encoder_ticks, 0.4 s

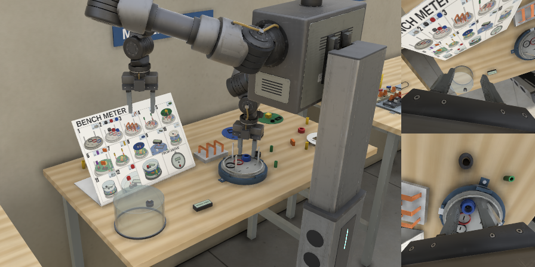R joints 69 0 -120 113 -70 -31 92, 284 -51 61, 0 0 -100, -94 -35 0, 41. L joints 120 48 -128 125 -67 8 -63, 431 340 318, 0 1 -100, -71 -71 0, 60. Torso joints 924. Base. Camera -636 1223 893, 61 -67 -43, -73 -68 1
2835,2043,681,3329,1251,1698,3100,41,3415,2594,589,3471,1285,2137,1331,60,924,0,0,2048

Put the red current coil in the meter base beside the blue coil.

2865,2142,668,3437,1250,1671,3098,41,3415,2592,590,3472,1285,2137,1333,60,925,0,0,2048
